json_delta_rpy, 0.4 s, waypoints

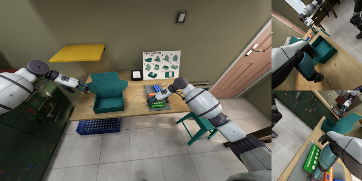R 605 -229 852, 14 2 -99, -4 100 1, 119, tips 21 -24 146, 30 140 148, 6 139 150. L 664 387 985, 25 0 -97, 3 100 1, 80, tips 21 -8 153, 30 -108 155, 6 -108 155. Base. Head -4 47. Camera 168 -6 1489, 68 -5 -73, -7 -100 0

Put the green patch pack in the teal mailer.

{"right": {"position": {"x": 3.5, "y": -3.0, "z": -28.1}, "rotation": {"roll": 0.0, "pitch": -0.2, "yaw": 0.2}, "thumb": {"thumb_x": -0.1, "thumb_y": 6.6, "thumb_z": 2.8}, "index": {"index_x": 0.0, "index_y": -11.5, "index_z": 5.4}, "middle": {"middle_x": 0.0, "middle_y": -8.3, "middle_z": 3.5}}, "left": {"position": {"x": 0.4, "y": -0.2, "z": 0.3}, "thumb": {"thumb_x": 0.0, "thumb_y": -0.2, "thumb_z": 0.0}, "index": {"index_x": 0.0, "index_y": -0.2, "index_z": 0.0}, "middle": {"middle_x": 0.0, "middle_y": 0.2, "middle_z": 0.0}}, "base": {"forward": 0.1, "left": -0.1, "turn_left": 0.0}}
